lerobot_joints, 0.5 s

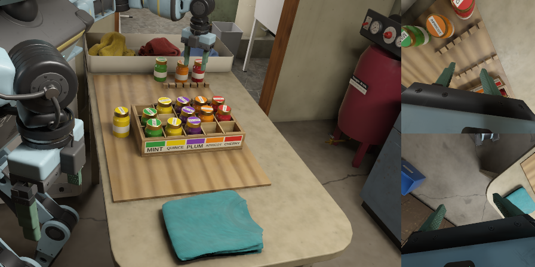R joints 17 123 31 124 124 -84 45, 379 -324 1040, 0 0 -100, 0 100 0, 110. L joints 116 91 -80 99 91 -95 -97, 407 570 906, 1 -1 -100, 96 -26 1, 58. Torso joints 353. Base. Camera 625 -697 1470, -10 83 -55, 97 21 13
{"right_j1.pos": 17.0, "right_j2.pos": 122.5, "right_j3.pos": 31.4, "right_j4.pos": 124.1, "right_j5.pos": 124.1, "right_j6.pos": -83.7, "right_j7.pos": 45.1, "right_grip.pos": 100, "left_j1.pos": 115.8, "left_j2.pos": 90.9, "left_j3.pos": -79.9, "left_j4.pos": 99.0, "left_j5.pos": 91.3, "left_j6.pos": -94.5, "left_j7.pos": -97.2, "left_grip.pos": 53, "t1.pos": 352.9, "forward.pos": 0.0, "left.pos": 0.0, "turn_left.pos": 0.0}

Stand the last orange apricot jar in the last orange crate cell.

{"right_j1.pos": 16.6, "right_j2.pos": 122.4, "right_j3.pos": 31.6, "right_j4.pos": 124.1, "right_j5.pos": 123.9, "right_j6.pos": -83.7, "right_j7.pos": 45.2, "right_grip.pos": 100, "left_j1.pos": 120.1, "left_j2.pos": 99.5, "left_j3.pos": -86.0, "left_j4.pos": 92.2, "left_j5.pos": 90.5, "left_j6.pos": -93.4, "left_j7.pos": -112.6, "left_grip.pos": 53, "t1.pos": 353.8, "forward.pos": -0.1, "left.pos": 0.0, "turn_left.pos": 0.0}
